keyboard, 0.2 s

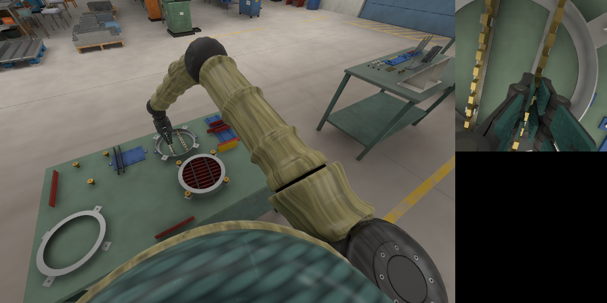R -353 715 709, 0 100 0, -87 0 -49, 6. Base. Camera 776, 0 76 65, 100 0 0

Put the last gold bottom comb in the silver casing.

> f4 x6
